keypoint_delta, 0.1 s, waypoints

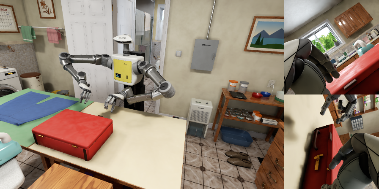R -442 539 1050, -19 79 -58, 82 -19 -54, 20, tips 14 25 134, 17 76 135, 6 47 81, -11 44 71. L -231 532 954, -39 66 -64, 36 75 55, 51, tips 9 6 133, 25 -61 135, 7 -61 136, -11 -43 71. Base. Camera 1497, 2 40 92, 100 -4 0

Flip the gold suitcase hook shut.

R510503500501496494495499500t499497500i500497500m500501499r500500499 L514499502500507512490504507t500500500i500501500m500500500r500500500 B500500500
